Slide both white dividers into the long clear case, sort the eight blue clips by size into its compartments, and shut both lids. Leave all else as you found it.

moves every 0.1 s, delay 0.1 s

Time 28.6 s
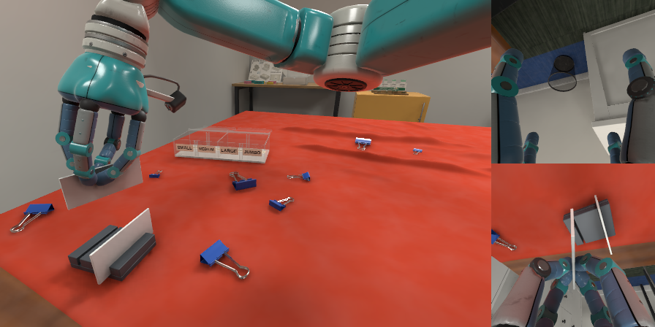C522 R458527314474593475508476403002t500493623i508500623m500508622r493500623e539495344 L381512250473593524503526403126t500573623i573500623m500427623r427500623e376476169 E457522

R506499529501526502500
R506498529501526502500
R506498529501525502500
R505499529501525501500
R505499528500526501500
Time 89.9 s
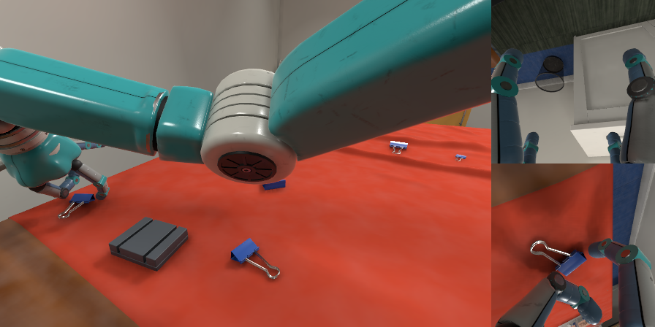C522 R433548337502588547504453588064t500523583i531500623m500600605r469500623e503515312 L382512251473593524504526403126t500573623i573500623m500427623r427500623e376476170 E457522

Ri492500501r508500500
Rt500500501i494500501r506500501
Rt500500501i494500501r506500501
Ri493500501r507500501
Rt500500499i492500500r508500500
Rt500500498i491500499r509500499
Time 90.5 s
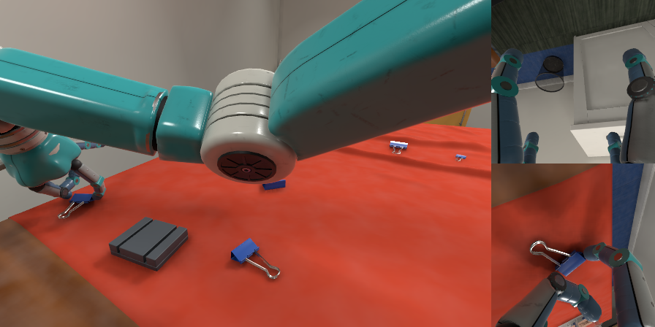C522 R433548337502588547504453588064t500523585i524500624m500600605r476500624e503515312 L382512251473593524504526403126t500573623i573500623m500427623r427500623e376476170 E457522

Ri491500498r508500498
Ri489500497r511500497
hold
Rt500500501
Ri492500497
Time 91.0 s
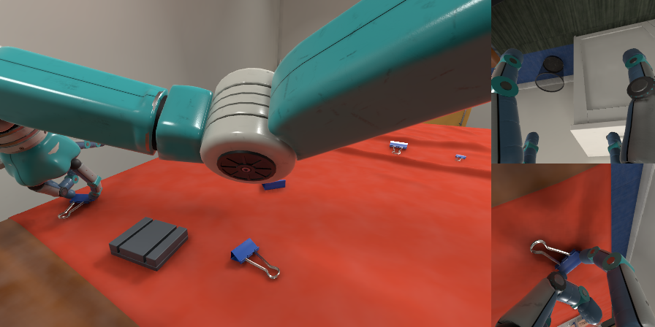C522 R433548337502588547504453588063t500523583i517500624m500600605r482500625e503514312 L382512251473593524504526403126t500573623i573500623m500427623r427500623e376476170 E457522

Ri496500498r505500498
Rt500500501r504500498
R502500500
R503494502
R506486504500501500500t500500501
R514479510500502500500
R522477517500503500500
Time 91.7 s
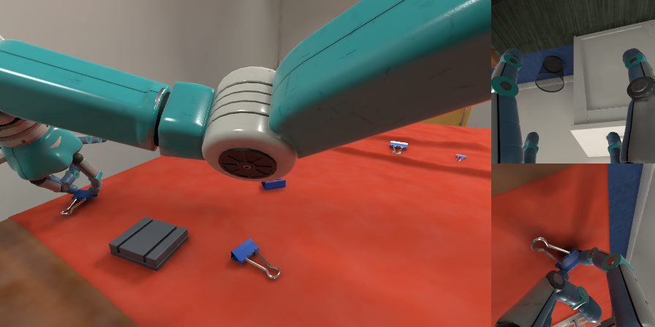C522 R434545338502588547505453588063t500523584i517500624m500600605r483500624e503514313 L382512251473593524504525403126t500573623i573500623m500427623r427500623e376476170 E457522

R529475524500504500500e520494525
R533474528500504500500e528480539
R537478531500504500500e534475543
R540484532500505500500e536479537
R541490532500505500500e538481531
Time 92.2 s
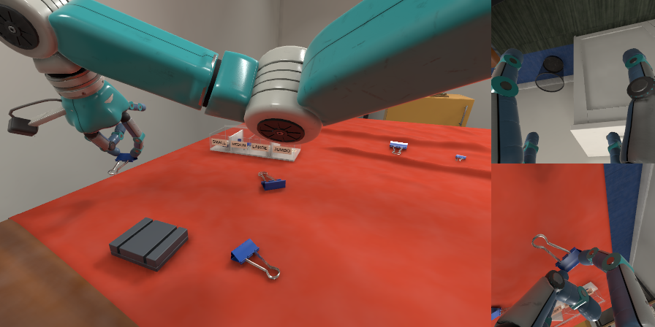C522 R450533352505588547511453587063t500523585i517500624m500600605r483500624e516507329 L382512251473593524504526403126t500573623i573500623m500427623r427500623e376476170 E457522

R541494533499505499500e540479527
R541497534499505499500e541476524
R541499534500505500500e541476520
R541499534500505500500e540483514
R541499533499505500500e537490509
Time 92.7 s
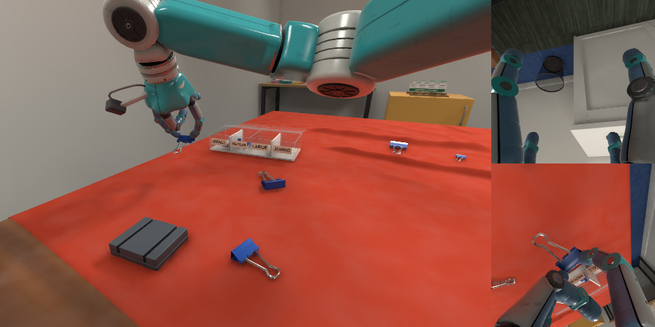C522 R474530372510588546520452586063t500523585i517500624m500600605r483500624e543494345 L382512251473593524504526403126t500573623i573500623m500427623r427500623e376476170 E457522

R541499533499504500500e535496505
R541498534500504500500e533496503
R541500534500505500500e530495502
R541502534500505500500e527495501
R540505533501505500500e526496499
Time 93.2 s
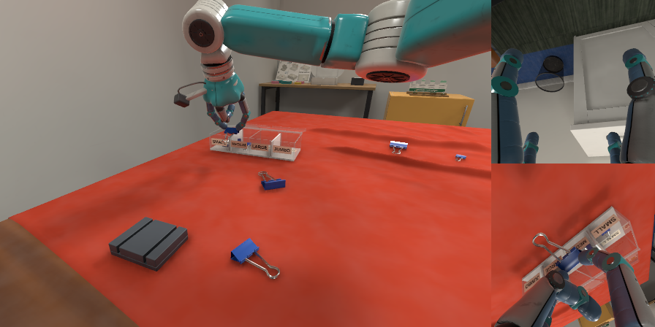C522 R495531389514588545526453584063t500523585i517500624m500600605r483500624e557491347 L382512251473593524504526403126t500573623i573500623m500427623r427500623e376476170 E457522

R539507532501504500500
R535508528500504500500
R529508524500503500500
R519509516500502500500
R510509507
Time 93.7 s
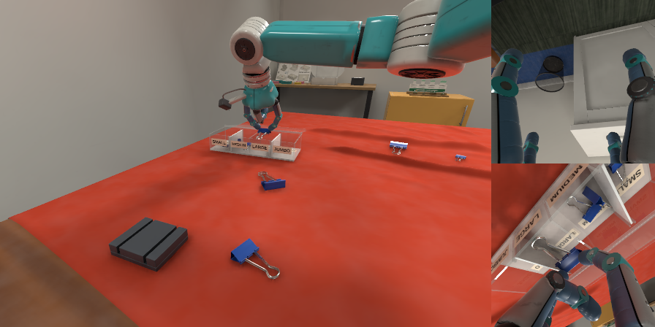C522 R514535406517588543533453582063t500523585i517500624m500600605r483500624e568490346 L382512251473593524504526403126t500573623i573500623m500427623r427500623e376476170 E457522

R504506502
R501501500501500500500
hold
hold
R499496500
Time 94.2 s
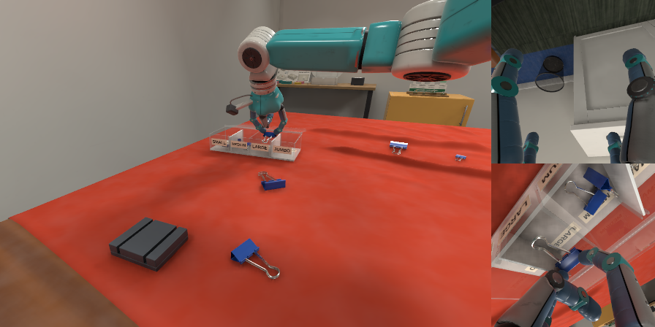C522 R517538408518588544533453582063t500523585i517500624m500600605r483500624e569491346 L382512251473593524504526403126t500573623i573500623m500427623r427500623e376476170 E457522

R497494500
R498494500
hold
hold
hold
